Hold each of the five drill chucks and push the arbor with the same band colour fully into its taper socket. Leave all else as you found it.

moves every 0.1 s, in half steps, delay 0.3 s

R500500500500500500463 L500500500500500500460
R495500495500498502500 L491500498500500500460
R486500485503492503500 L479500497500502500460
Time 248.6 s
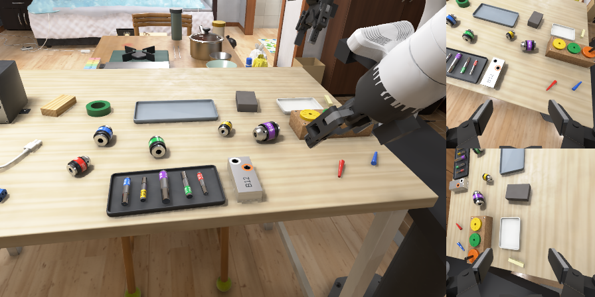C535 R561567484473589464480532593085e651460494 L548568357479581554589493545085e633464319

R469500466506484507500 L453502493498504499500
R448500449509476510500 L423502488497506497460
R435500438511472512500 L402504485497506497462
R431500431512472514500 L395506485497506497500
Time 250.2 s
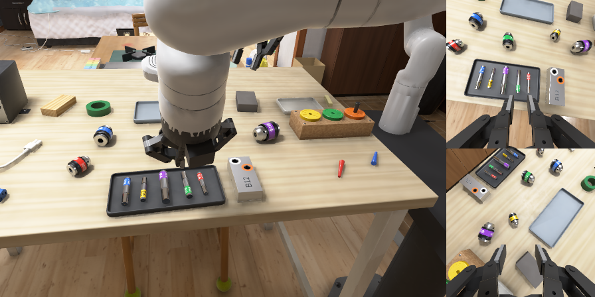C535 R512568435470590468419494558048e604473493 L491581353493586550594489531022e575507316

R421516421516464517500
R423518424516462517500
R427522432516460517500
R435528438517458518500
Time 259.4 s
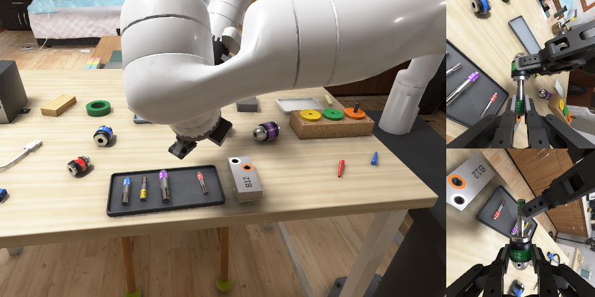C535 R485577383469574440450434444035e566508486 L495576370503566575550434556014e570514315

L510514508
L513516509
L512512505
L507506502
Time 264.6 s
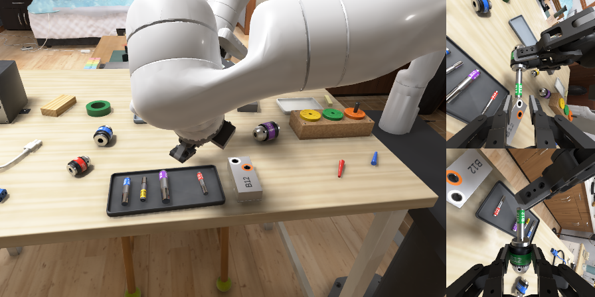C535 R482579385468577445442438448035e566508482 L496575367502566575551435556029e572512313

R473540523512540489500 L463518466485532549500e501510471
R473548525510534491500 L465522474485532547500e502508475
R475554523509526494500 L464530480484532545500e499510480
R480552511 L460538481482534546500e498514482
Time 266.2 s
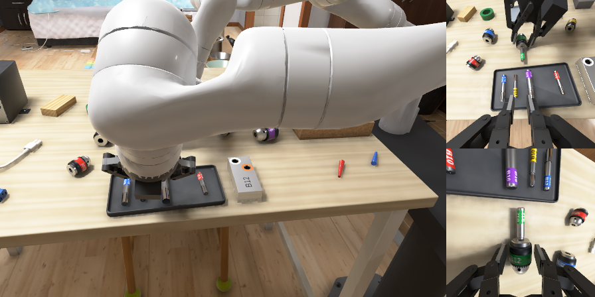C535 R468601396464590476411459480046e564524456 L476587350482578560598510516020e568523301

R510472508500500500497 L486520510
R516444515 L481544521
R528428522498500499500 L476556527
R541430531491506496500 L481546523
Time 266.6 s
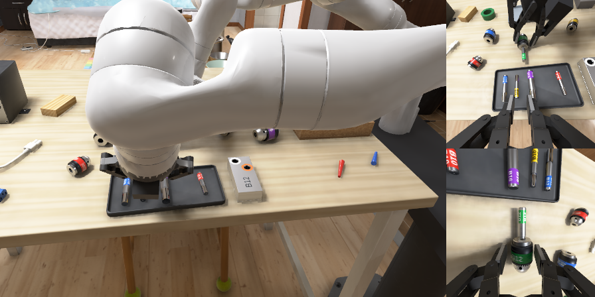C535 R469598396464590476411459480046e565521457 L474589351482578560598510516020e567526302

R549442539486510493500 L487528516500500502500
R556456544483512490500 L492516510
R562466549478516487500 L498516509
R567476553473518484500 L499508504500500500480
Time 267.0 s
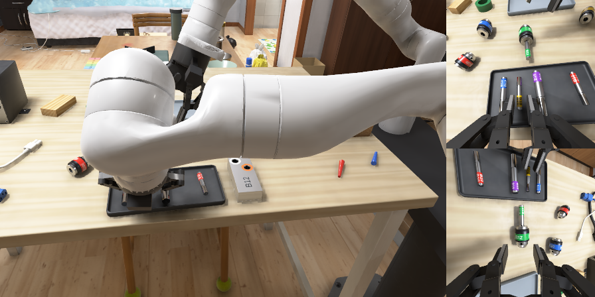C535 R476585402465590473410460485043e570509464 L470598355483578560598510516020e563534306

R575490560468520481500 L498498499
R579500563466524478500
R579516561465524474500
R573528552467520473500
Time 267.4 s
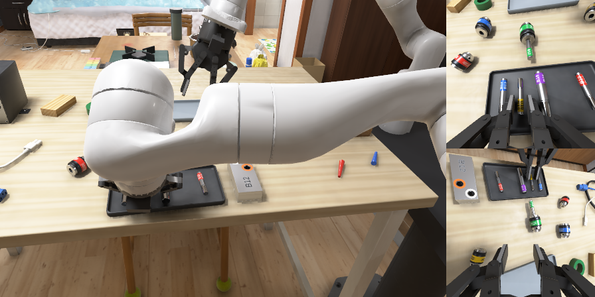C535 R493578415470586459405470507043e582489487 L470601357482578560598510515020e562536307

R552540535476514479500
R528542514484510485500
R515534501
R502518501497500497500 L500500500
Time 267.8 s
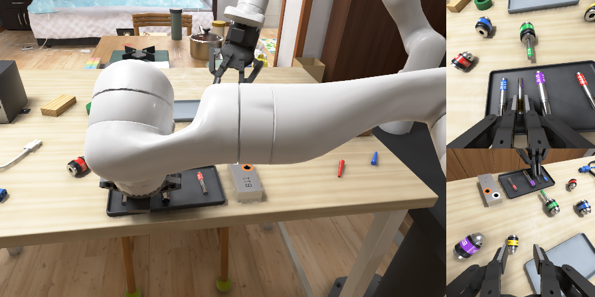C535 R507582426476581446404489526043e588485503 L470601357482578560598510516009e562536307

R499506496
hold
hold
hold
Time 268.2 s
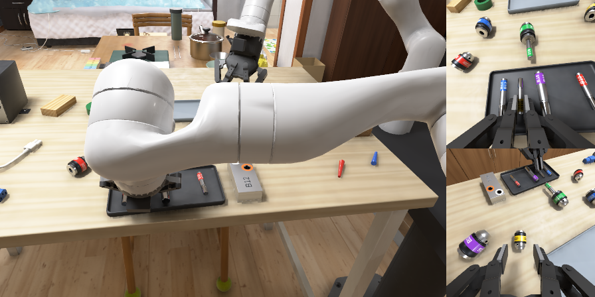C535 R510588426478579442404495529043e586488509 L470601357482578560598510516009e562536307

R499510494500502500500 L501488498
R497522488 L505472497500502502500
R494542477 L515446502501508506500
R489554472 L529430516501516512500
R492550475 L537426534503524520500
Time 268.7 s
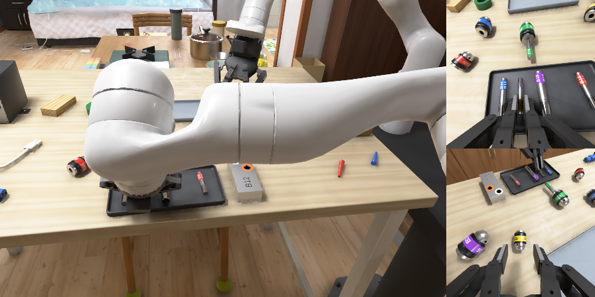C535 R509589426478579442405495529043e585488509 L470600357482578560598510515009e562535307

R494532483 L545428547507532527500
R496518491 L549436558508536533500
R500510494500500500460 L551440564507538535500
R496502501500502502460 L553444573507538537500
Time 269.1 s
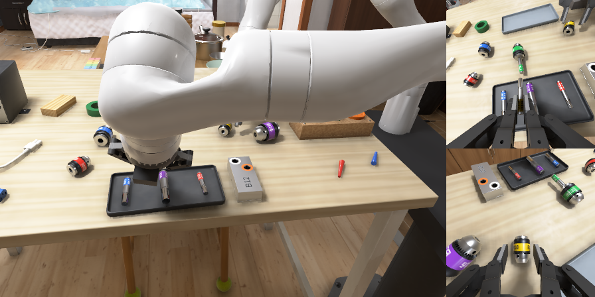C535 R508599420479579442404495529043e578494506 L475586360482575563598520504009e568522304

R498500500500502500460 L554448575508536539500
R502500500500500500500 L552456576507532535500
L549462574508526531500
R500500500500500500468 L537476559505518519500
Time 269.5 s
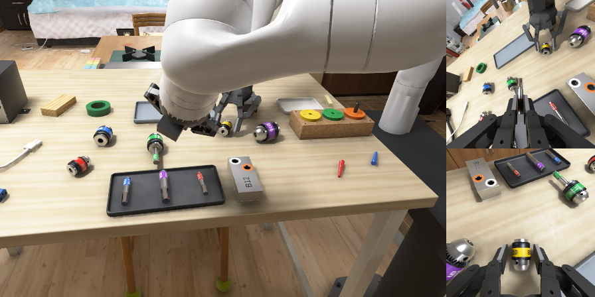C535 R507602419478579443405495530043e577496505 L486572375482567572586546479009e577509298

R500500500 L521490534502508508500
L510496516
L506500509
hold
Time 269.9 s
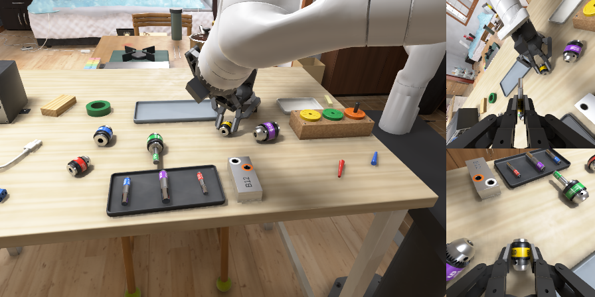C535 R507602419478579443405495530029e577495505 L497564390482560578567566466009e582503296

hold
hold
hold
R501488504
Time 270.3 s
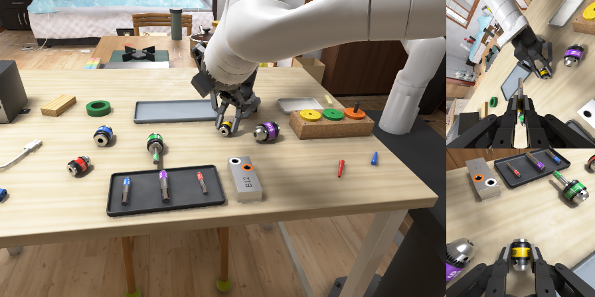C535 R507602419478579443405495530029e577495505 L498564393482559579567566465009e582503296

R502472508
R503444512494502493500
R506426509489504482500
R503422505485508473500e504502524
R503426497481508464500e483526533
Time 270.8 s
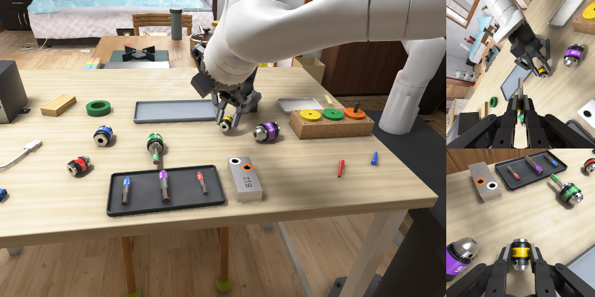C535 R507598420478579442405496530029e578494506 L498564393482559579567566465009e582503296

R500438494479508458500e467546533
R498446490479508458500e459552518
R496450484481508455500e456552498
R492452477482508453500
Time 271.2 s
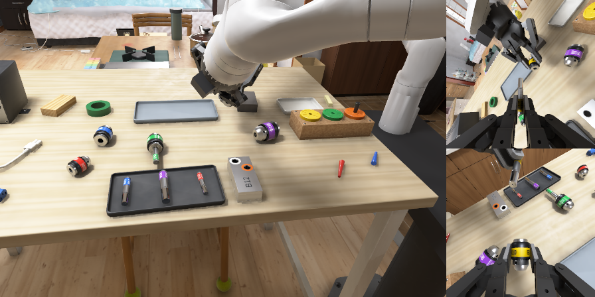C535 R508581421491575434409521535029e580494511 L498564393482559579567566465009e582503296

R489454466484506452500
R491468463488504462500
R490484469493502479500
R491494480
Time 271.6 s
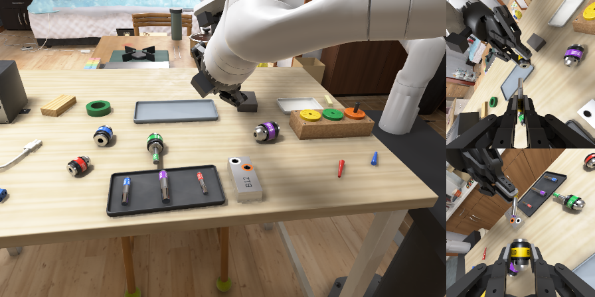C535 R507568416513563423427559536029e568508509 L498564393482559579567566465009e582503296

R495498489500500498500 L500500500
hold
hold
hold
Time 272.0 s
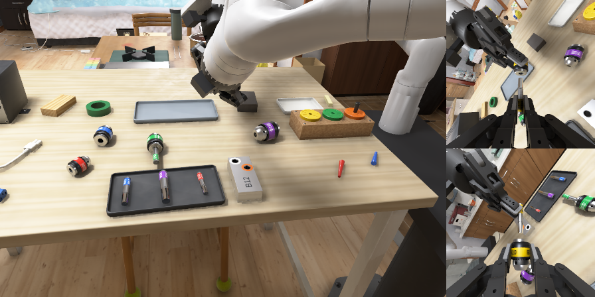C535 R505566411518559421433566534029e563514504 L498564393482559579567566465009e582503296

hold
R500498500
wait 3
L502500501
L503500503
L504500507
L504500509
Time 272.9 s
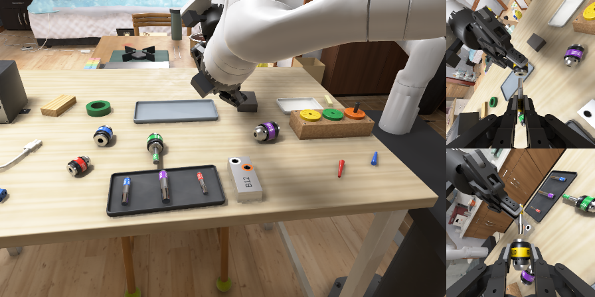C535 R505566411518559422434566535029e563514503 L498564393482559579567566465009e582503296

L504500509
L503500505
L503500503
L503500505
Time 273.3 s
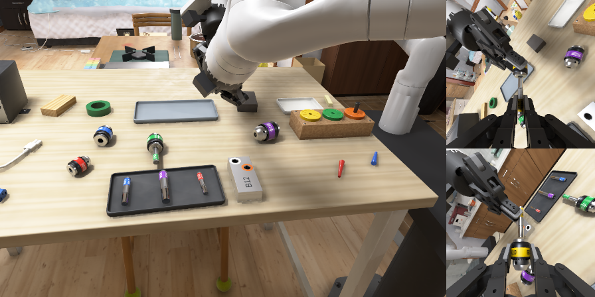C535 R505566411518559422433566535029e563514503 L499564394483559579567566465009e582502297

hold
hold
hold
hold
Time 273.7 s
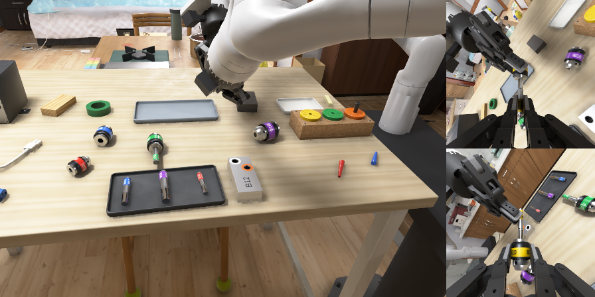C535 R505566411518559422434566535029e563514503 L500564395482559579567566465009e583502297

hold
R500498498 L506500509
R501498496498500500500 L513500519502502500500
R502496491 L517498527502504500500
R499494486 L520496532502506500500
R500492484
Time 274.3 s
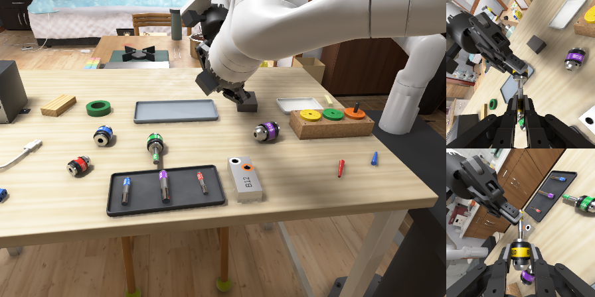C535 R505566411518559422434566535029e563514503 L501564396482559579567566466009e583501297

R501496485 L519498526
R500500490 L510502514501504498500
R497502497498500500500 L499502502502502500510
R498502499 L498502499502500500508
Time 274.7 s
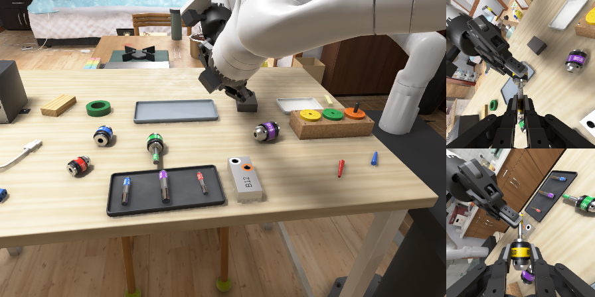C535 R505565411518559422434566535029e563514503 L501564397482559579566566466009e583501297

R500500498500500500500
R500500500
L498502499
L493510504
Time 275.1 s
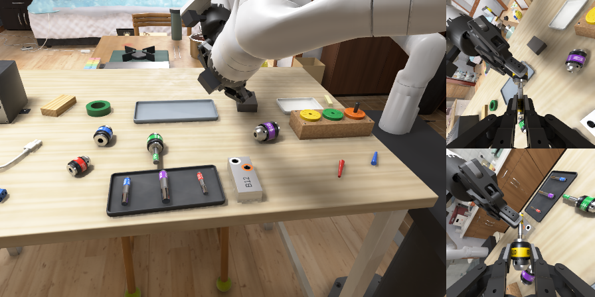C535 R505566411518559421434566534029e563514503 L501564397482559579567566466014e583501297

L490516509
L488518509
L489512505
L495508503
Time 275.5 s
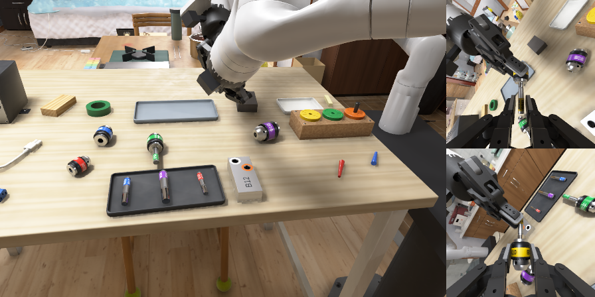C535 R505566411518559421434566534029e563514503 L500565398482559579567566466017e581503298

hold
hold
L500498500500500500483
hold
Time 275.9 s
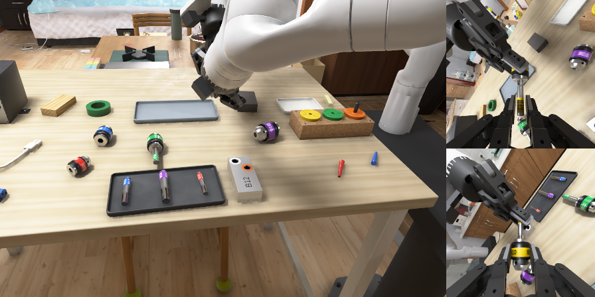C535 R505566411518559421434566534029e563514503 L498568399482559579567566466017e580505298

hold
hold
hold
hold
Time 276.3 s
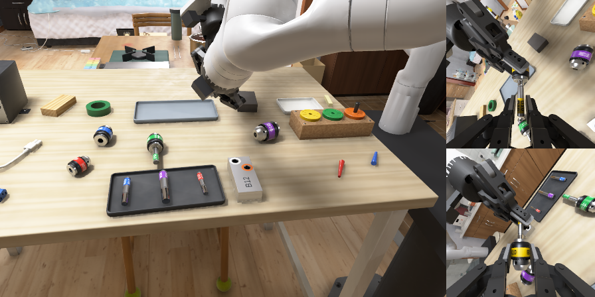C535 R505566411518559421434566534029e563514503 L498568399482559579567566466017e580505299

hold
hold
R500498498 L500500502
R501498496 L507498511500502500500
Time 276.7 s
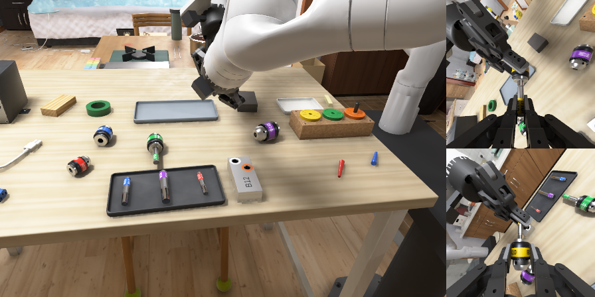C535 R505566411518559422434566534029e563514503 L498568399482559579567566466008e580505299

R501496489498500500500 L516498523501504498500
R501492485 L525496535501506498500
R501490479497500503500 L532496548501508498500
R500492475 L538496554503510497500
R500492473 L539498558503512497500
R497492472 L536498555
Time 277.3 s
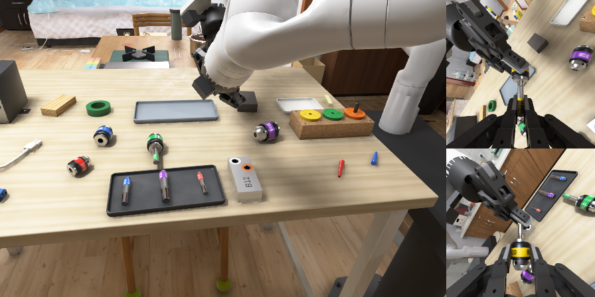C535 R505565411518559422433566534029e563514503 L499567399482559579567566466008e580504299

R497492472 L536498555
hold
hold
hold
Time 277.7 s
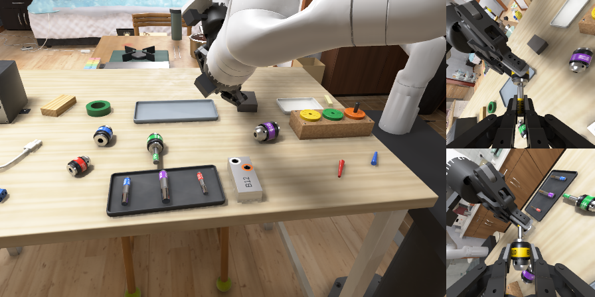C535 R505565412518560422434566535029e564513503 L499567400483559579567566465008e580504299

R499494480496500501500 L526498539503508497500
R501496487498500500500 L518498524501506498500
R500498494 L506500509500502500500
R498502500500500500500 L495502495500498500500
R498504507 L486504485498496500500
R499506511 L482504476499496502500
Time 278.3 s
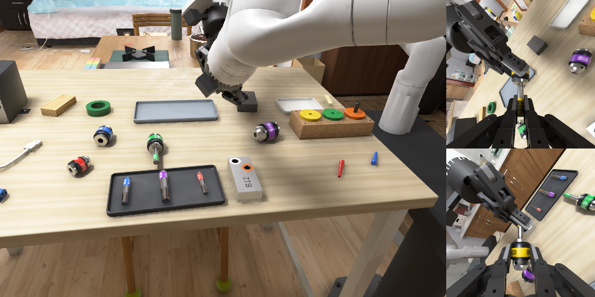C535 R506565412518560422434566535029e564513504 L500567400483559579567566465008e580504299

R501504512502500500500 L481502474499494502500
R501502514 L481500472
hold
hold
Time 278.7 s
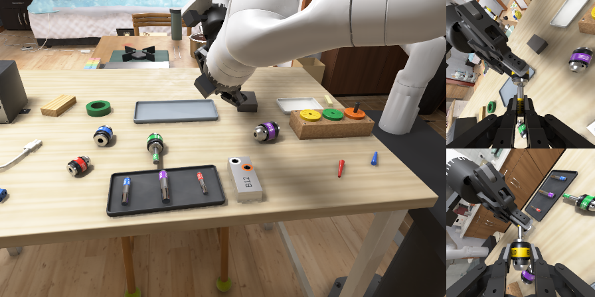C535 R505566412518559422434566535029e564513504 L499568400483559579567566465008e580504299

R502502510 L486500479498496500500
R502502508502500500500 L490500486
R501500504500500500500 L496500493500498500500
R502500501 L500500498500500500518
L500498500
R500498502
hold
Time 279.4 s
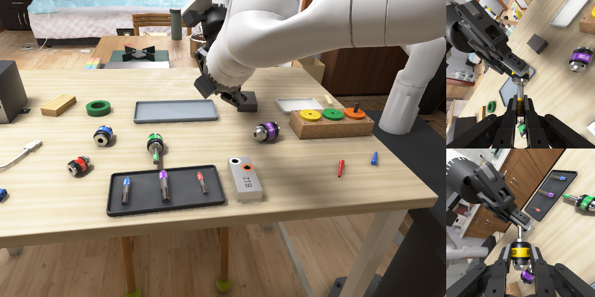C535 R505566411518559422434566535029e563513503 L499568400483559579567566465008e580504299

hold
hold
hold
hold
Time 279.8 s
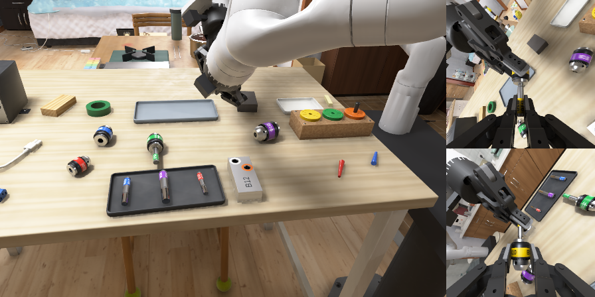C535 R505566412518559422434566535029e564513504 L499567400483559579567566465014e580504299

R500500500 L501500498
R504506507501500506500 L501494489
R508514515503498514500 L503484479
R505524519507496527500 L507472463501496496500
R504534517510494539500 L508468451500492490500
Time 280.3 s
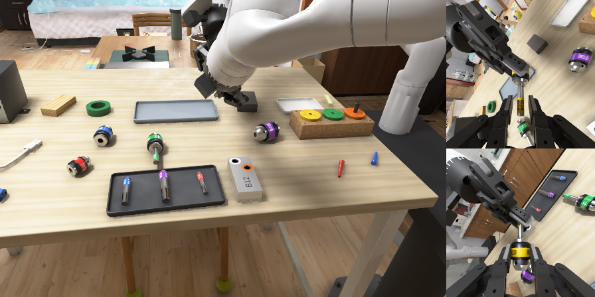C535 R505566412518560422433566535029e564513504 L499567400483559579567566465026e580504299

R504540516513494544500 L502474452499482480500e526468504
R501544514517494545500 L496492466500470465500e520460540
R501546512520492547500e546442486 L492500477500464457500e515462562
R500552510521490542500e542444469 L491502480499460455500e513466569
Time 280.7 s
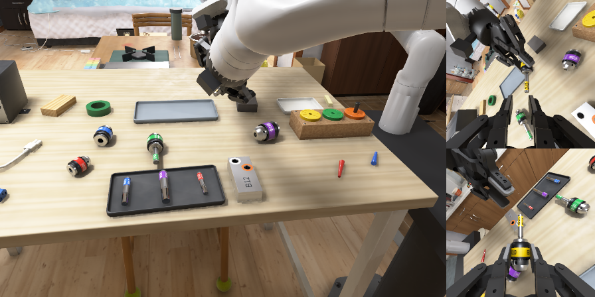C535 R507573415506567426419546535029e569506509 L500561390482560578572562469026e584500295

R500560510520492538500e530460464 L489502480500458457500e511470569
R500570510519492534500e520472466 L490506486500458459500e507478570
R500562508515496525500e508488475 L490506486500458459500e507484568
R499550504e495504489 L490506486499458463500e504490565
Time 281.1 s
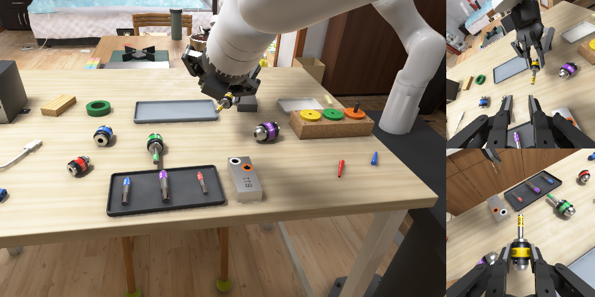C535 R507584417487576436406512533029e578494507 L499561385481566572594534494026e588492307

R500544502503500503500 L491508488500458465500e503494561
R502540501 L491508488500458465500e500500560
R500520502 L491506488500458467500e498504558
R499504502 L491510488500458467500e496508559
